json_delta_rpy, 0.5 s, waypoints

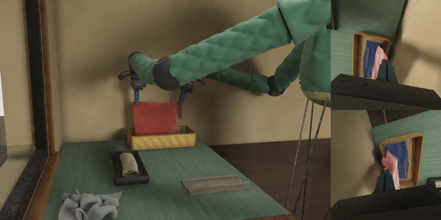R 760 -305 206, 28 0 -96, -60 78 -17, 3. L 940 -154 220, 10 -14 -98, 61 -77 17, 2. Base. Camera 141 1219 467, 41 -89 -18, -91 -42 1

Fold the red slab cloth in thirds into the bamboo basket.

{"right": {"position": {"x": 5.0, "y": -5.5, "z": -15.5}, "rotation": {"roll": -1.8, "pitch": -0.5, "yaw": -0.2}, "grip": 0.03}, "left": {"position": {"x": 5.2, "y": -7.0, "z": -10.6}, "rotation": {"roll": -1.3, "pitch": -1.4, "yaw": 0.0}, "grip": 0.03}}
